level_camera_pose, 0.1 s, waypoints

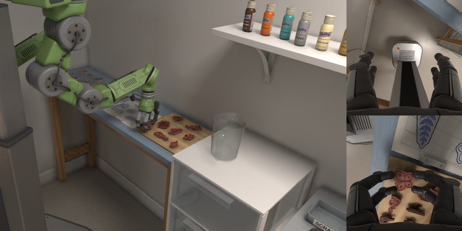R -64 761 1298, 1 100 0, 39 0 92, 33, tips 18 -25 130, 18 23 131, -18 22 130, -18 -23 131. L -473 635 1349, 0 100 0, 94 0 -33, 126, tips 18 74 147, 18 -74 147, -18 -74 147, -18 74 147. Base. Camera 784, 3 47 88, 100 -7 0
R484690574501600500539500592033t500500500i500500500m500500500r500500500 L382659587500600500594500467126t500500500i500500500m500500500r500500500 B500500500

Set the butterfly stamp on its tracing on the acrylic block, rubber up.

R484687574500600500538500592018t500503499i500493498m500493497r500507497
